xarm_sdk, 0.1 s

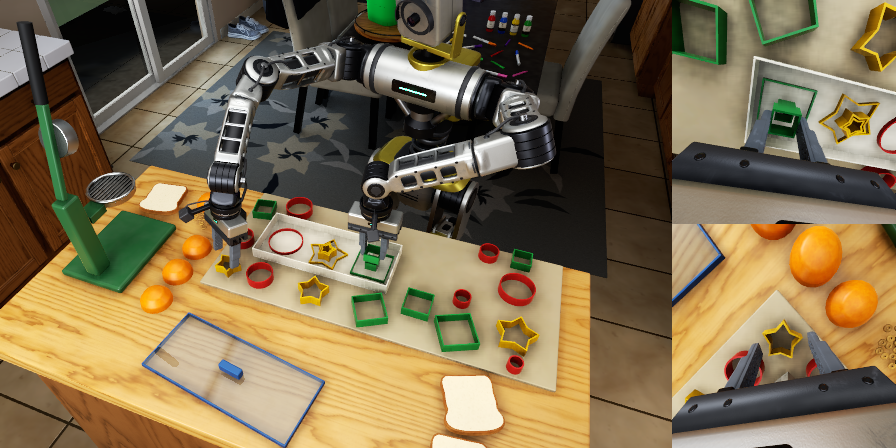R 622 -203 995, 16 -5 -99, -31 -95 0, 64. L 441 87 1006, 0 1 -100, 21 -98 -1, 35. Base. Camera 1139 438 1843, -60 -39 -69, -54 84 -1
right.set_servo_cartesian([622.2, -202.9, 995.3, -179.9, -9.7, -18.0])
right.set_gripper_position(492)
left.set_servo_cartesian([440.8, 86.7, 1005.8, -179.6, 0.1, 12.3])
left.set_gripper_position(270)
base.move(0.0, 0.0, 0.0)

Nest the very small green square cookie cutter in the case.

right.set_servo_cartesian([622.1, -203.0, 995.3, -179.9, -9.7, -18.0])
left.set_servo_cartesian([440.6, 86.8, 1004.2, -179.6, 0.1, 12.2])
left.set_gripper_position(193)
base.move(-0.1, 0.0, 0.0)
